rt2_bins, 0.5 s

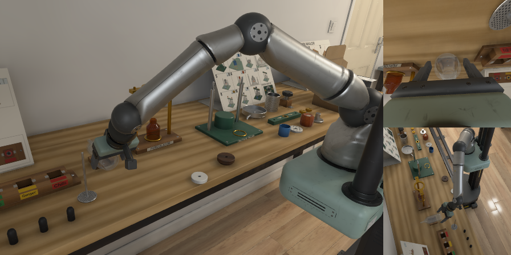R 475 555 891, 58 0 -82, 1 100 0, 80. Camera -243 859 1353, 69 -59 -42, -63 -77 6

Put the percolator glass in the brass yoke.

0 128 128 138 128 128 128 146
